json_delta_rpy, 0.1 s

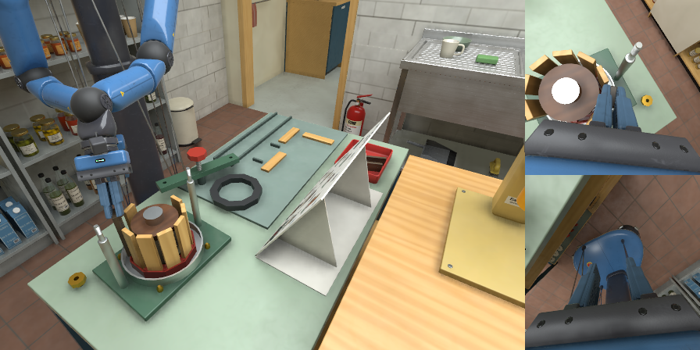R 283 -142 855, 0 0 -100, -24 -97 0, 42. L 610 -195 978, 54 -17 -82, -29 -96 0, 9. Base. Camera 1174 -204 1420, -66 45 -60, 57 82 -1

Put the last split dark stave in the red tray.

{"left": {"position": {"x": -10.4, "y": -1.5, "z": 2.5}, "rotation": {"roll": -1.5, "pitch": 2.1, "yaw": 1.4}, "grip": 0.09}}
